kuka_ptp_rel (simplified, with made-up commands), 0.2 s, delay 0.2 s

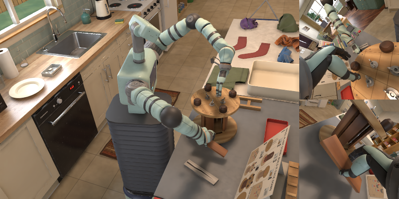R joints 94 71 -131 111 30 12 44, 411 -210 92, 2 15 -99, 43 89 14, 39, tips 14 13 105, 16 65 105, 2 65 105. L joints 129 34 -121 82 -17 54 92, 463 -47 327, 0 0 -100, 18 98 0, 58, tips 12 -4 104, 18 -75 105, 4 -75 105. Torso joints 294. Base. Camera 414 -1307 1234, -21 77 -60, 98 19 -11

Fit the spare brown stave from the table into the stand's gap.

R: PTP_REL {A1 -3.90, A2 -1.10, A3 3.89, A4 -9.23, A5 -7.28, A6 13.21, A7 12.48}
R: GRIP(24.7)
L: PTP_REL {A1 0.17, A2 -0.44, A3 -0.94, A4 0.00, A5 1.43, A6 -0.31, A7 -1.04}
L: GRIP(58.0)
SET_torso({t1 2.4})
